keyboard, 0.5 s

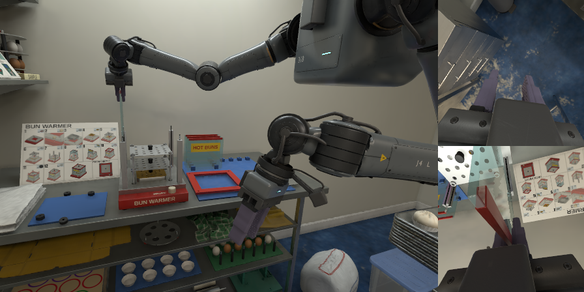R -401 64 994, -19 84 51, -94 1 -35, 8. L 62 274 406, -34 94 -4, 59 25 77, 42. Base. Camera 482, 1 25 97, 100 -5 0

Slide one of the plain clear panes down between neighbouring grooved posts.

R> f8 w2 x8
